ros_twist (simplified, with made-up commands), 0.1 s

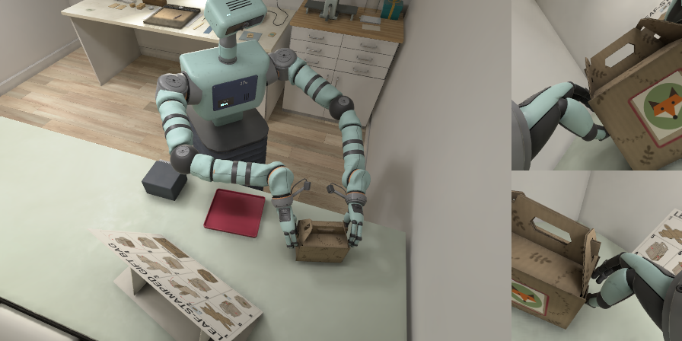R 691 -54 81, 28 26 -92, 81 -58 8, 29, tips 11 19 105, 17 61 105, 4 60 105. L 764 91 77, 43 -49 -76, -73 29 -61, 38, tips 12 -14 104, 17 -66 105, 3 -64 105. Base. Camera 993 -359 872, -58 30 -76, 44 90 2

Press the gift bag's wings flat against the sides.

right_twist: {linear: {x: 0.000, y: 0.000, z: 0.000}, angular: {x: 0.00, y: 0.00, z: 0.00}}
right_gripper: {position: 0.031}
right_thumb: {thumb_x: 0.000, thumb_y: 0.000, thumb_z: 0.000}
right_index: {index_x: 0.000, index_y: 0.000, index_z: 0.000}
right_middle: {middle_x: 0.000, middle_y: 0.000, middle_z: 0.000}
left_twist: {linear: {x: 0.000, y: 0.000, z: 0.000}, angular: {x: 0.00, y: 0.00, z: 0.00}}
left_gripper: {position: 0.037}
left_thumb: {thumb_x: 0.013, thumb_y: 0.000, thumb_z: 0.000}
left_index: {index_x: 0.000, index_y: 0.000, index_z: 0.000}
left_middle: {middle_x: 0.000, middle_y: 0.000, middle_z: 0.000}
cmd_vel: {linear: {x: 0.000, y: 0.000}, angular: {z: 0.00}}
